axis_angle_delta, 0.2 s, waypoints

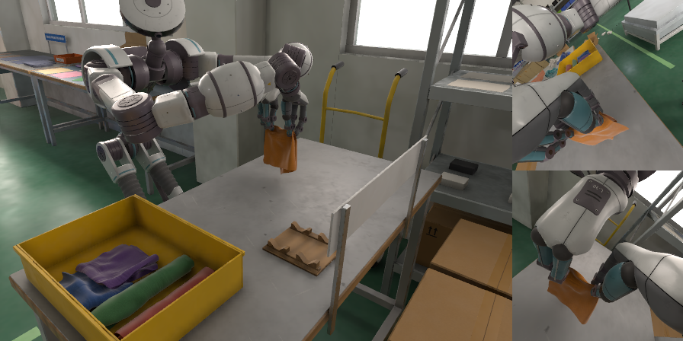R 757 81 1052, -4 0 -100, -3 100 0, 0, tips 22 45 154, 30 64 155, 6 63 155. L 657 81 1052, 3 1 -100, -3 100 1, 0, tips 21 -48 152, 28 -67 153, 6 -65 156. Base. Camera 1429 -954 1465, -57 71 -42, 78 63 1

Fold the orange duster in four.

right position: -0.6 -3.4 2.8; rotation: -0.24 0.14 0.96 0.9; thumb: 0.3 3.2 -1.3; index: -0.1 -2.2 -1.0; middle: 0.1 -1.0 -0.5
left position: -0.8 -3.3 2.7; rotation: 0.07 0.87 0.49 0.1; thumb: 0.4 -2.5 -1.1; index: 0.1 1.5 -0.6; middle: 0.1 1.2 -0.6
base: 0.0 0.0 0.0
